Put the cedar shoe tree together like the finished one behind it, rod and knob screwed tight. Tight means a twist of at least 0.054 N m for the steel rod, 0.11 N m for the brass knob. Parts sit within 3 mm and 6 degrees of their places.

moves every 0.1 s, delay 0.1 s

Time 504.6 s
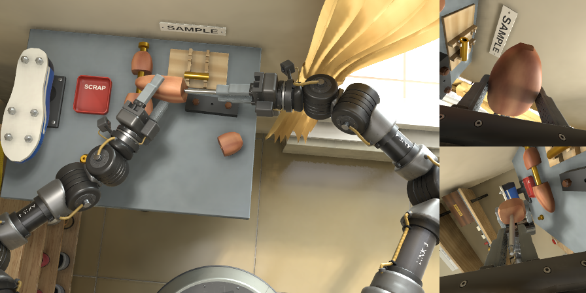C577 R504773346403521510519597482019e617763293 L475779353554503584481403516070e384772260

R500500499556488493500
R501500500556488494500
R500500500557488494500
R500500500557488493500
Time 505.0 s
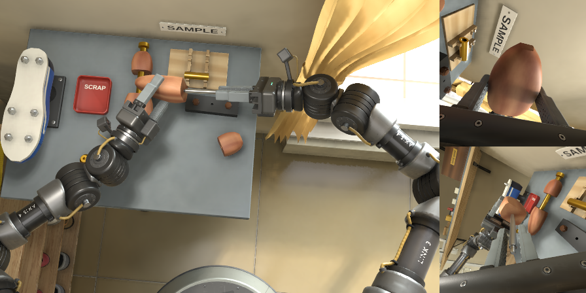C577 R504773346403521510522570568019e618759294 L475779353554503584481403516070e384772260

R500500499556488493500
R500499500557488493500
R500500500557488493500
R500500500552489494500e501487502
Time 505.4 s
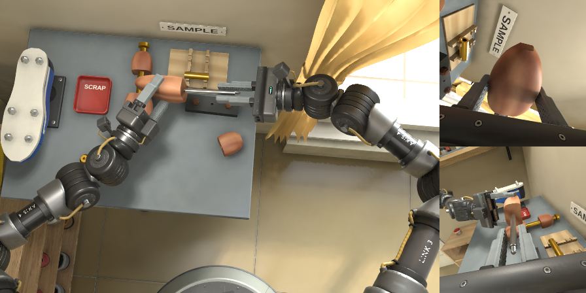C577 R504773346403521511510495599019e619755294 L475779353554503584481403516070e384772260

R500500499534492496500
hold
R500499500502499500500
R500500500500500500481
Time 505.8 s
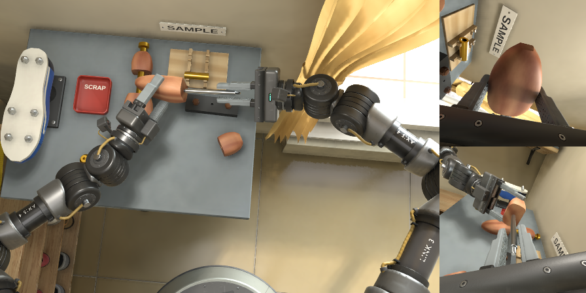C577 R504773346403521510498448585019e619751295 L475779353554503584481403516070e384772260

hold
R500500499
hold
hold
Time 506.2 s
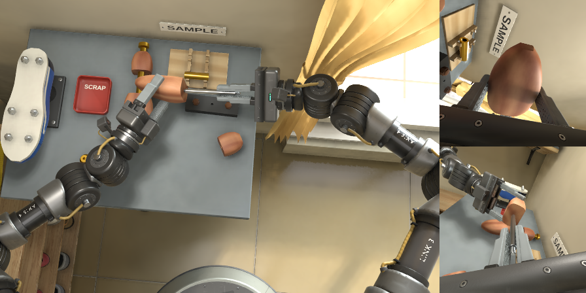C577 R504773347403521511498448585009e619751295 L475779353554503584481403516070e384772260

hold
R500500499496501501500
R500500499478505503500
R500500500457509505500
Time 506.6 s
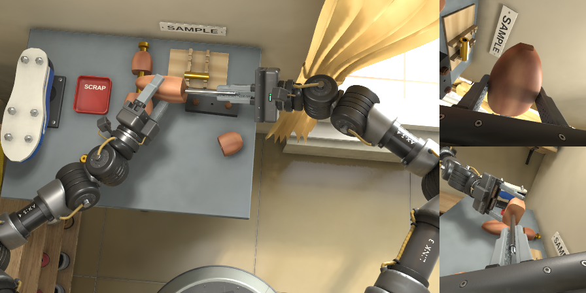C577 R504773346403521511500452588009e619751295 L475779353554503584481403516070e384772260

R500499500446511506500 L500499500501500499500
R500500500443512507500
R500500499443512507500
R500500499444512507500
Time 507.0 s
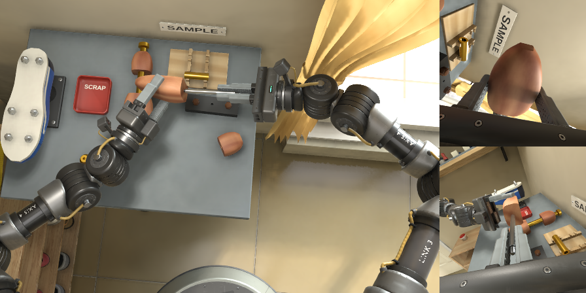C577 R504773347403521511516527595009e619755294 L475779353554502584481403515070e384773260

R500500499444511506500
R500500500443511507500
R500500500443512507500
R500500499444512506500
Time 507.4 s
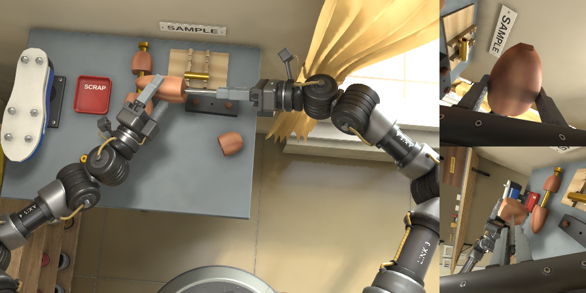C577 R504773347403520511523588542009e618760294 L475779353554502584481403515070e384772260

R500499499444511506500e497506500
R500500499443512507500
R500500499444512507500
R500500500443511507500
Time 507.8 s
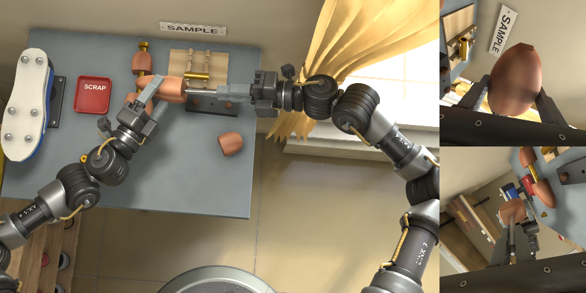C577 R504772346403521511517594471009e616764293 L475779353554502584481403515070e384772260

R500500500444511506500
R500500499444511506500
R500500499444512506500
R500500499444512507500e496507500
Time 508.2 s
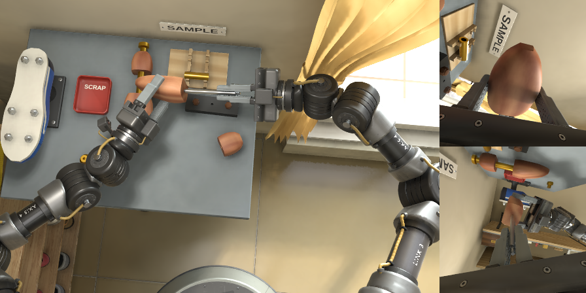C577 R504773347403521511497534406009e614769293 L475779353554502584481403515070e384772260

R500500499443512507500
R500500500443511507500
R500500500443511506500
R500500499443512506500
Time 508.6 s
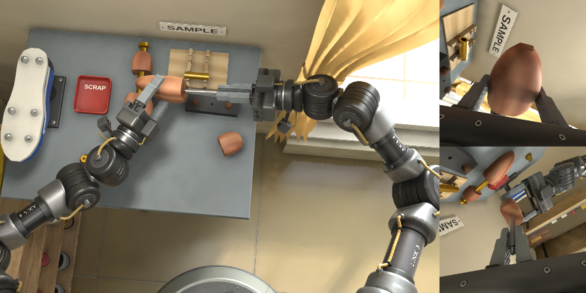C577 R504773347403520511482464408009e612773292 L475779353554502584481403515070e384772260

R501500499443512506500
R501500499447511506500
R500500499467506504500
R500500499487502502500
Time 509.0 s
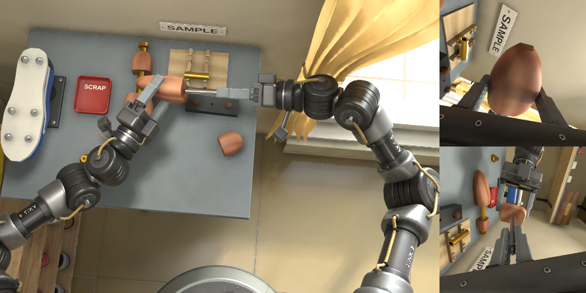C577 R504773347403521511477407472009e609777292 L475779353554502584480403515070e384773260

R500500499497500500500
hold
hold
R500500499501499500510
hold
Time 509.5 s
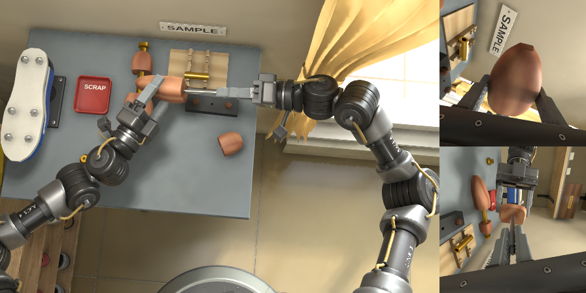C577 R504773347403521511477405478009e608778292 L475779353554502584481403515070e384772260

hold
hold
R500499500503499499500
R500499500522495497500
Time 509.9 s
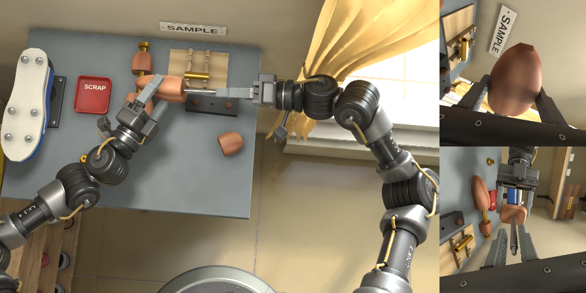C577 R504773346403520510478405477019e608778292 L475779353554502584480403515070e384772260

R500499500543491495500
R500500499554489494500
R501500499557488493500
R501499500557488493500e509486501
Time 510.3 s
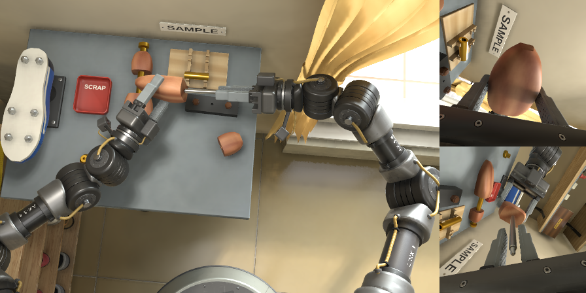C577 R504773346403521510478430432019e610775292 L475779353554502584480403515070e384772260

R500499500556488493500
R500500500557488493500
R500500500556488494500
R500499500557488494500
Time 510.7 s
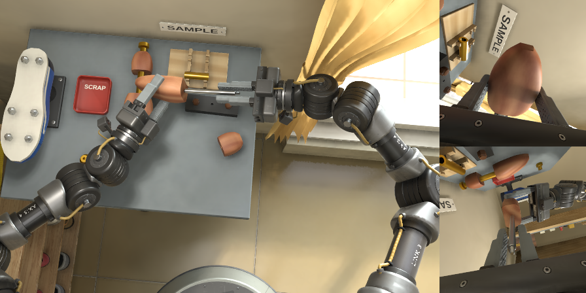C577 R504772346403521510488494401019e613770293 L475779353554502584480403515070e384772260

R500500500556488493500
R500500499556488493500
R500499499557488493500
R500500499556488493500e506487501
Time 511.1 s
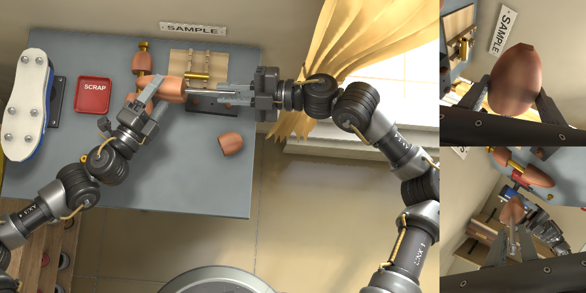C577 R504773347403521510509576435019e615766293 L475779353554502584480403515070e384772260

R500499500557488493500
R500500500556488494500
R500500500556488494500
R501500500556488493500
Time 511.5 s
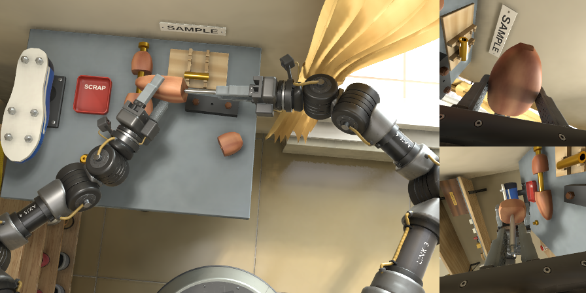C577 R504773346403521510522597512019e617762294 L475779353554502584480403515070e384773260

R500499500557488493500
R500499499557488493500
R500499499556488494500
R500500500556488494500e502487502
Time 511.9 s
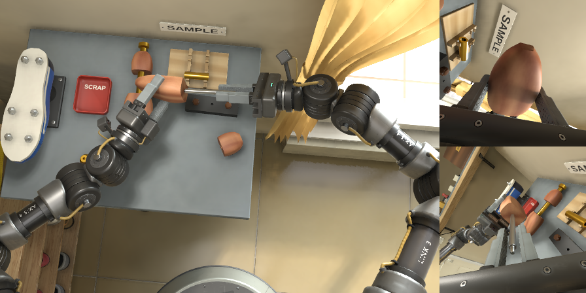C577 R504773346403521511521554582019e618758294 L475779353554502584480403515070e384773260

R500500500557488493500
R500500500556488493500
R500500499553488494500
R500499500534492496500
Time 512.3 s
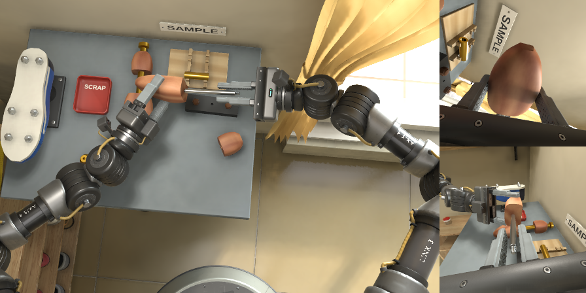C577 R504773346403521511505475597019e619753295 L475779353554502584480403515070e384773260

hold
hold
R500500499500500500481
hold
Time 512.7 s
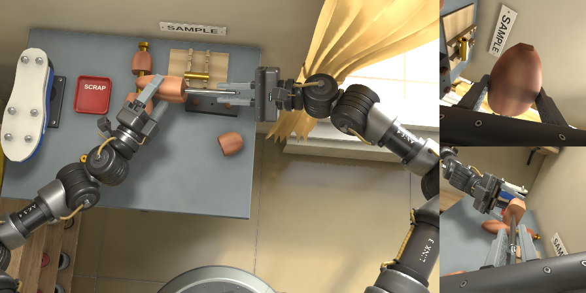C577 R504772347403521510498448585019e619751295 L475779353554502584480403515070e384773260

hold
hold
hold
hold
R500500499496501500500
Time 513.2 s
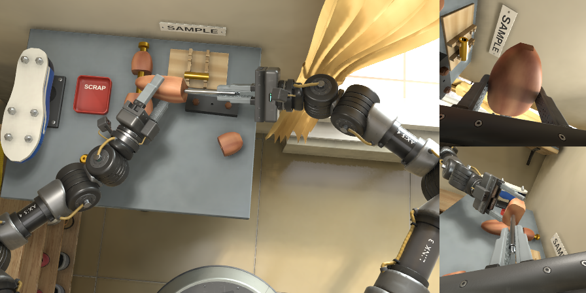C577 R504772347403521510498447585009e619752295 L475779353554502584481403515070e384773260

R500500499477505503500
R500500500457509505500
R500500500446511506500
R500500500443512506500
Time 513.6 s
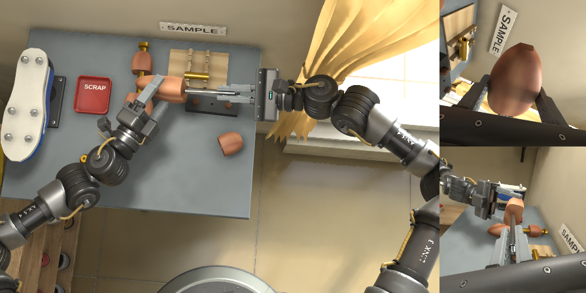C577 R504772346403520511506476597009e619753295 L475779353554502584481403515070e384773260

R500500499444512506500
R500500499444512506500
R500501499444512507500
R500501499443512507500e498508499
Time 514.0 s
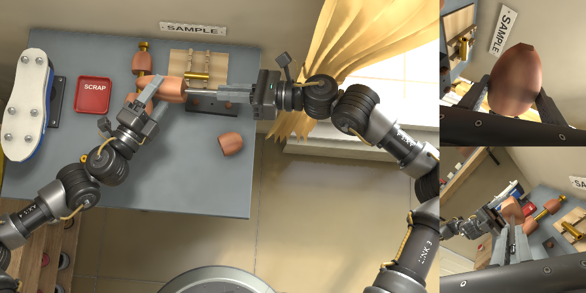C577 R504772347403521511521554581009e618758294 L475779353554502584480403515070e384773260

R500500500444511506500
R500500500443511506500
R500500499444511506500
R500500499443512507500
